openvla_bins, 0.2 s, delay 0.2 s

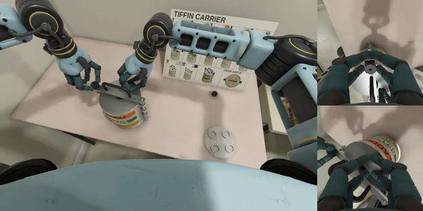R -111 -77 488, -51 50 70, 83 5 56, 4, tips 19 -10 131, 19 10 131, -19 10 131, -19 -10 132. L -243 -83 470, 0 46 89, 41 -81 42, 0, tips 19 8 127, 19 -5 126, -19 -18 131, -19 20 131. Base. Head 0 63. Camera 575, 0 -45 -89

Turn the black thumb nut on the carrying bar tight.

128 128 128 128 128 128 26 128 128 128 128 128 128 128 128 128 128 128 128 132 127 128 127 152 176 39 128 129 128 128 128 128 128 126 128 128 129 128 128 128 128 128 128
